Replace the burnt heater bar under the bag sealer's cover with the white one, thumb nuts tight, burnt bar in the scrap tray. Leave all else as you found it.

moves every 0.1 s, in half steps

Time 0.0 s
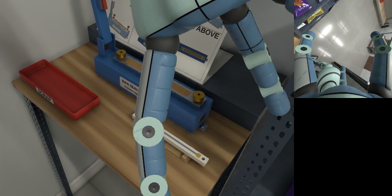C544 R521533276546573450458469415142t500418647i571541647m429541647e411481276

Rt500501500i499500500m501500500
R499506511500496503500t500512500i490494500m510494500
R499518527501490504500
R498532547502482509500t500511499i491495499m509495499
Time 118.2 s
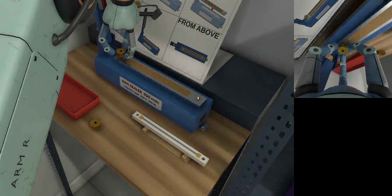C544 R485604407494600506462503407031t500477647i521511647m480511646e474522320

Rt500499500
Ri500501500
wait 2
R500500500497526503500
R500500500495558504500
R500500500495584504500
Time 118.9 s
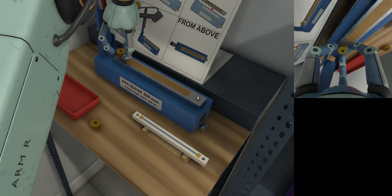C544 R485604407493600505444501417032t500476647i521512647m479512646e474523320

R500500500494600505500
R500500500494608505500
R500502500494610505500
R500500500492610507500
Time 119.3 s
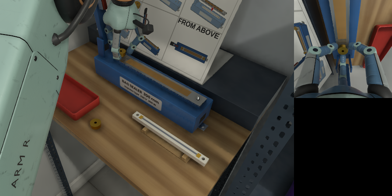C544 R485604407493600506402495481031t500476647i521512647m480511646e474522320

R500500500491612505500
R500500500491612505500
R498500501492610507500
R500500500494612505500
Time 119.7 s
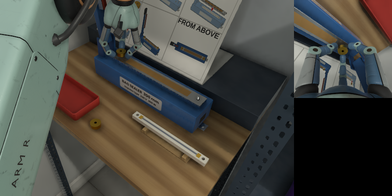C544 R485604407493600506421491561032t500476647i521512647m479512646e474522320

R500500500494608505500
R500500500494592505500
R500500500495570504500t500505500i495497500m504498501
R500500500497540503500
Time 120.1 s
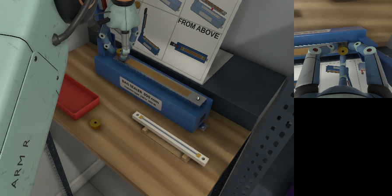C544 R485604407493600506478493597030t500477647i520511647m480511646e474522320

Rt500505500i495498500m504498500
Rt500501500i495497500m501499500
Rt500504498i494497497m506496497
Rt500508496i490494494m511493494
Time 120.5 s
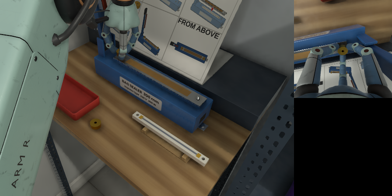C544 R485604407493600506484493598023t500480647i516509647m482510647e474522320

R500500500500496500500t500509496m512494494
R500500500502474499500i491495495
R500500500505446496500
R500500500506418495500i490495495m511494495
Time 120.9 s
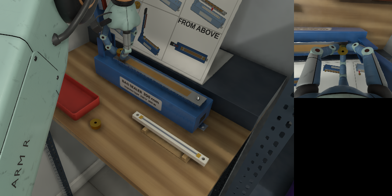C544 R485604407494600506456492590022t500481646i516509646m483510646e474522320

R500500500506398495500t500509496i489494494m512493494
R500500500506390495500t500511496i487493494m513492494
R500498500506390495500t500511495i487493493m514492493
R500498500508390493500
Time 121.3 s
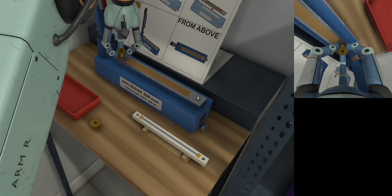C544 R485604407493600505405492529022t500481646i516509646m483510646e474522320

R498500501509388495500
R498500501507390496500
R498500501506390495500
R498500501508388493500
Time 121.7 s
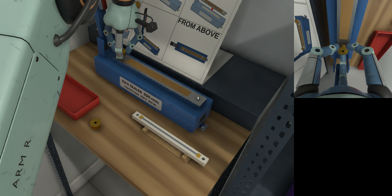C544 R485604407493600505414497448022t500481646i517508646m484510646e474522320

R498500501509390495500
R498500501507408496500m512491493
R498500501505432496500t500508496i489495495m509493495
R497500500503462497500t500503499i496498499m503498499
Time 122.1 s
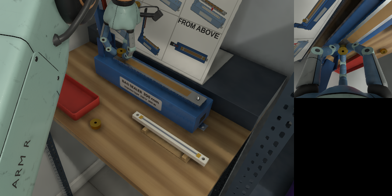C544 R486604407494600506460503408022t500481646i517509646m484510646e474522320

R497500500500486500500t500499500i501500500m499501500
Rt500497500i503501500m497502500
R498500501t500497500i503502500m497502500
hold
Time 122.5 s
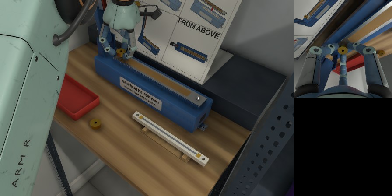C544 R485604407493600505463502407028t500477647i520510646m481512647e474522320

Ri501501500
Rt500499500i501501500m499500500
Ri500501500m499500500
Ri500502500
Ri500501500
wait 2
R500500500498528501500
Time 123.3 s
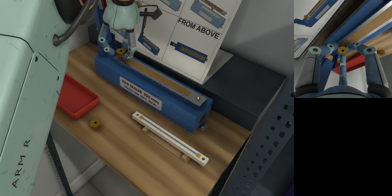C544 R485604407493600505460502408031t500476647i521512646m480512647e474522320

R500502500497556503500
R500502500495576504500
R500500500494592505500
R500500500494596505500
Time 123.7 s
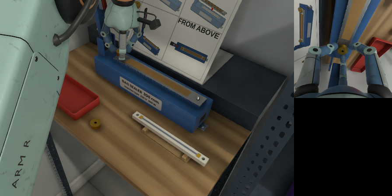C544 R485604407493600506415497448031t500476647i521512646m480512647e474522320

R500500500493598504500
R500500500493598504500m499500500
R500500500494598505500
R500500500494598505500
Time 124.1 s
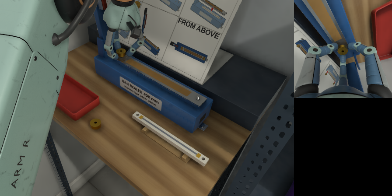C544 R485604407493600506402492519031t500476647i521512646m479512646e474522320

R500500500493598504500
R500502500493598504500
R500500500494598505500
R500500500494598505500
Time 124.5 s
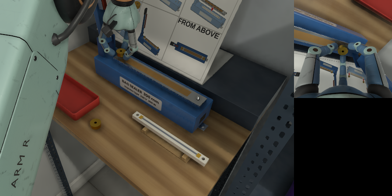C544 R485604407494600506441491581031t500476647i521512646m479512647e474522320

R500500500494594505500
R500500500494584505500
R500500500495568504500t500505500i496498500m504498500
R500500500498538501500
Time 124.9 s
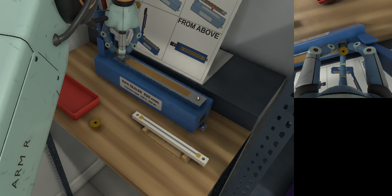C544 R485605407493600506494494600028t500478647i519511646m480511647e474522320

R498500501500512500500t500505500i496498500m504498500
Rt500505500i496498500m505497500
R500500500t500503498i497498498m504498498
Rt500507497i492495496m509495496
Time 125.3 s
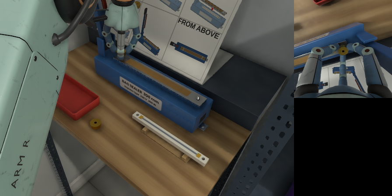C544 R485604407493600506496494600024t500481647i517510647m482510647e474522320

Rt500511494i487493492m514492492
Ri487493493
R500500500500496500500
R500500500502474499500t500507497i492495496m510495495
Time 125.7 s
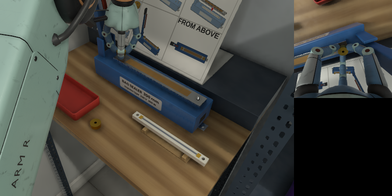C544 R485605407493600506493494600022t500482646i516510646m483510646e474522320

R500500500503446497500
R500498500505422496500
R500498500506408495500t500509496i490494495m512494494
R498500501506404495500t500510496i489493495m513493494
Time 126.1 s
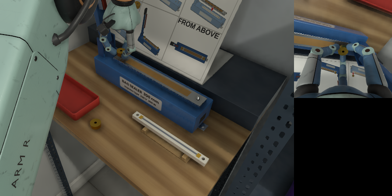C544 R485604407494600506437492578022t500481646i516509646m483510646e474522320

R498500501506404495500i488493494m513492493
R500500500507402496500
R500500500507402496500t500511495
R498500501506402495500
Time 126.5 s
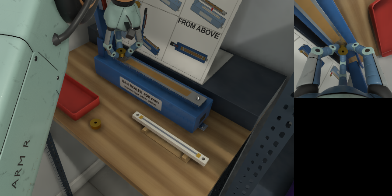C544 R486604407493600506401492515022t500481646i517509646m483509646e474522320

R498500501506402495500
R498500501506402495500
R498498501506402495500
R498498501507400496500
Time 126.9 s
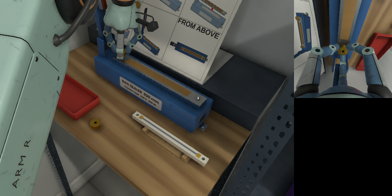C544 R486604407494600505417498444022t500481646i517509646m483509646e474522320

R497500500507402496500
R497500500506416495500
R497500500505434496500t500508497i491495496m510495496
R497500500502462499500t500503499i497498499m503498499
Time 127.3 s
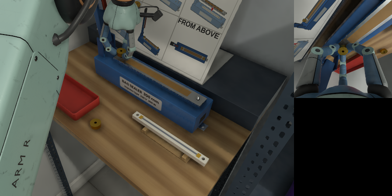C544 R486604407494600506460503408022t500481646i517509646m483510646e474522320

R497500500500486500500t500499500i501501500m499500500
Rt500497500i502502500m497501500
Rt500497500i502502500m497502500
hold
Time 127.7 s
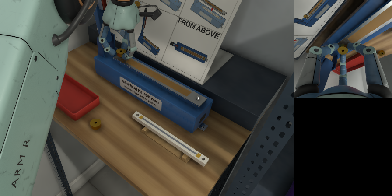C544 R485604407494600505463502407028t500477647i519510646m481511646e474522320

Rm499501500
Rt500499500
Ri501501500m499500500
hold
Rm499501500
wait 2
R501500502498528501500
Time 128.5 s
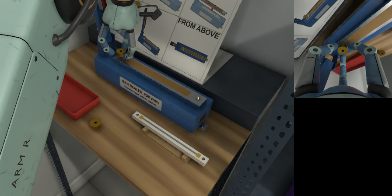C544 R485604407494600505460502408031t500476647i521511646m479512646e474522320

R501500502497556503500i500501500
R500500500495578504500
R499500498494590505500
R500500500494596505500
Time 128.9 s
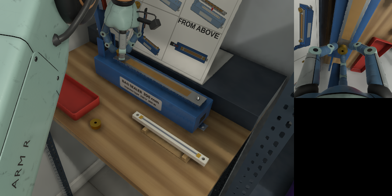C544 R485604407493600506415497448031t500476647i521512646m480512646e474522320

R498500501494596505500
R500500500493598504500
R500500500493598504500
R500500500494596505500
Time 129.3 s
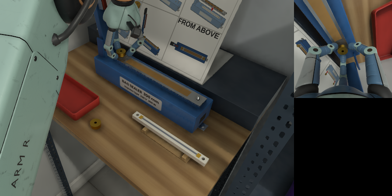C544 R485604407493600506402492518031t500476647i521512646m480512646e474522320

R500500500494598505500
R500500500493598504500
R500500500494598505500
R500500500494598505500
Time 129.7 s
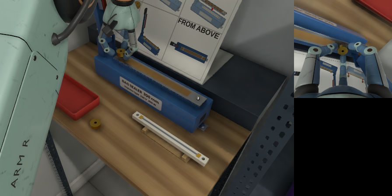C544 R485604407493600506440491580032t500476647i521512646m479512646e474522320

R500500500494596505500
R500502500494584505500
R500500500495566504500t500506499i496497500m504497500
R500500500497538503500t500506500i492496501m508495501
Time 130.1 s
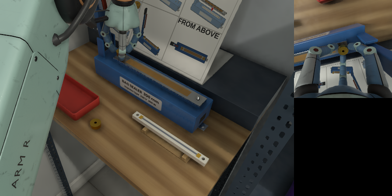C544 R485604407493600506493494600027t500479646i519511646m481511646e474522320

Ri497498500m504498500
R500500500500502500500t500499500m500500499
Rt500504498i495497497m506496497
Rt500508496i489494495m511493494
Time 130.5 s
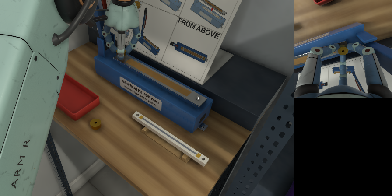C544 R485604407493600506495494600024t500480647i517510646m482510647e474522320

R500500500500494500500t500510496i488494494m513492494
R500500500502472499500t500508497i491495496m510494496
R500500500505446496500
R500500500505424496500m511494495
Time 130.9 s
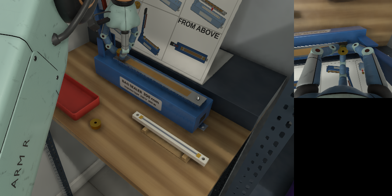C544 R485604407494600506467492594022t500481646i516509646m482510647e474522320

R500500500505410496500t500509496i490494495m513494494
R500500500506404495500t500510496i488493494m514493493
R498500501507402496500t500511495
R498500501507402496500i488492493
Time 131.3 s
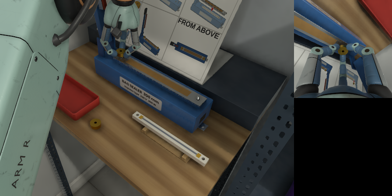C544 R485604407493600506413491548022t500481646i516509646m483510647e474522320

R498500501506404495500
R498500501506404495500
R498500501507402496500
R498500501507402496500
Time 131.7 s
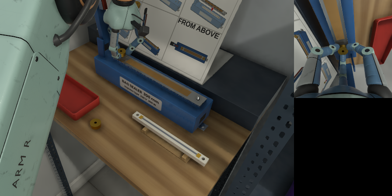C544 R486604407493600506403494478022t500481646i517509646m483510647e474522320

R498500501506402495500
R498500501506402495500
R497500500507404496500
R497500500507416496500
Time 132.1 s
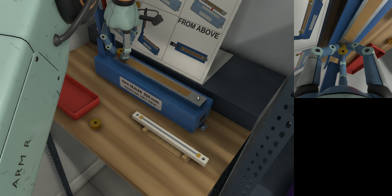C544 R486604407493600506441501419022t500481646i517508646m483510646e474522320

R497500500505434496500t500508497i490495496m510494495
R497500500502462499500t500503499i497498499m503498499
Rt500499500i501501500m499501500
Rt500497500i503502500m497502500
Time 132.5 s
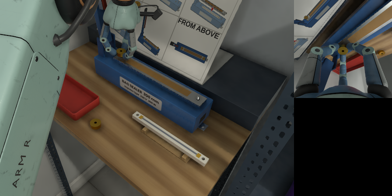C544 R485604407493600505462502407025t500479647i518509646m482510647e474522320

R498500501500500500500t500497500m497502500
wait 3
Rt500499500i501501501m499500500
hold
hold
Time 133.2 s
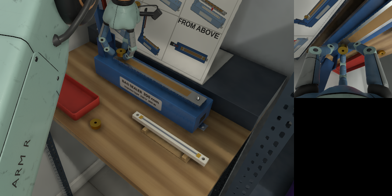C544 R485604407493600505462502407031t500476647i521511647m479512647e474523320

R500500500498528501500i500501500
R500502500497558503500
R500502500495582504500
R500500500494598505500
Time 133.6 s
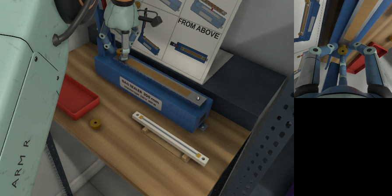C544 R485604407493600506424499435031t500476647i521512647m480512647e474522320

R500500500494604505500
R500500500493606504500
R500500500491606505500
R500500500492608507500
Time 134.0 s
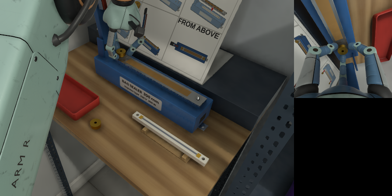C544 R485604407493600505401493509031t500476647i521512647m480512647e474522320

R500500500494608505500
R500500500494606505500
R500500500492606507500
R500500500492608507500
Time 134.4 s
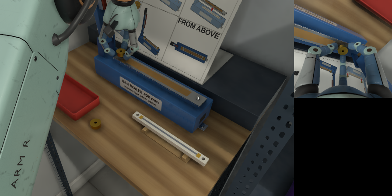C544 R485604407493600506439491579031t500476647i521512647m479512647e474522320

R500500500493606504500
R500500500493604504500
R500500500494588505500
R500500500495568504500t500506500i496498500m505498500
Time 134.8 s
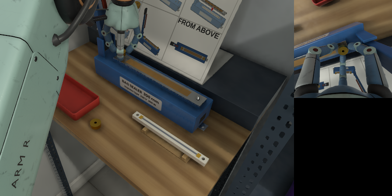C544 R485604407493600506505495600031t500476647i520512647m479512647e474522320

R500502500498540501500i496498500
Ri496498500m505497500
Rt500501499i499500499m502499499
R500500500t500505497i494497497m507496496
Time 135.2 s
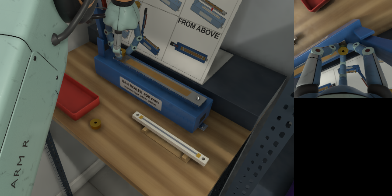C544 R485604407494600506517495599025t500480647i518510647m482511647e474522320

Rt500509495i489493494m512493493
R500500500500496500500t500512495i486492493m514491492
R500500500502472499500m513492493
R500500500503446497500
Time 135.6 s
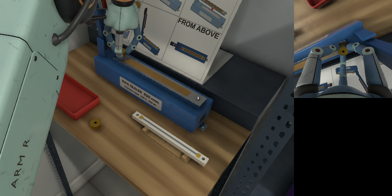C544 R485605407494600506502494600022t500482646i517509646m483510646e474522320

R500498500505420496500
R498498501506402495500
R498500501506394495500
R500500500507392496500
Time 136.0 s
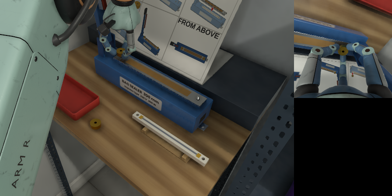C544 R485604407494600505435492575022t500481646i517509646m483510646e474522320

R500500500507392496500
R498500501508392493500
R498500501508392493500
R498498501506394495500
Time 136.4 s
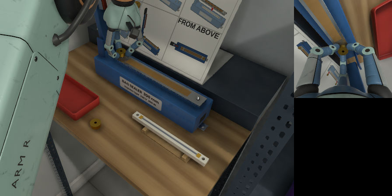C544 R486604407493600506400493504022t500481646i517509646m483510646e474522320

R498498501506394495500
R497500500507394496500
R497500500507392496500
R497500500507396496500
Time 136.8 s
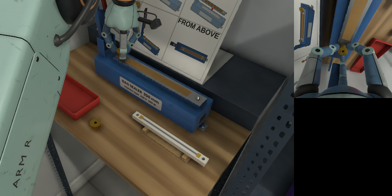C544 R486604407493600505428499431022t500481646i517509646m484510646e474522320

R497500500506410495500
R497500500505432496500t500508497i490496496m509494496
R497498500504462499500t500503499i496499499m503498499
Rt500499500i501501500m499501500
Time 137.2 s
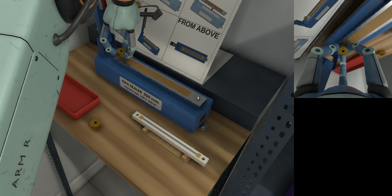C544 R486604407493600506462503407023t500480647i518509646m483510646e474522320

R497500500500498500500t500497500i502502500m497502500
Rt500497500i502502500
R500500500
hold
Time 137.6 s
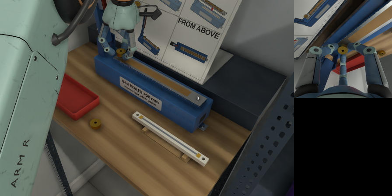C544 R485604407493600506463503407029t500477647i520511646m481512646e474522320

Rt500499500m499500500
Rm499500500
Rt500499500i501501500
Rm499500500
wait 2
R500500500498528501500
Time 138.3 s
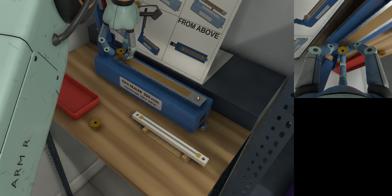C544 R485604407493600506460503408032t500476647i521512646m479512646e474522320

R500500500497556503500
R500500500495580504500
R500500500494596505500
R500500500492602507500
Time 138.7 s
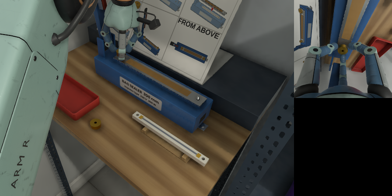C544 R485604407493600506413497450031t500476647i521512646m480512646e474522320

R500502500491602505500
R500502500493602504500
R498500501494602505500
R500498500494604505500
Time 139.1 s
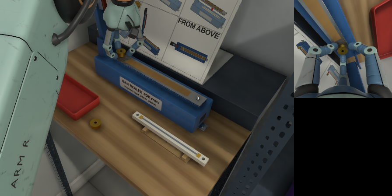C544 R485604407493600506403492525031t500476647i521512646m480512646e474522320

R500500500494604505500
R500500500494604505500
R500500500492604507500
R500500500492604507500
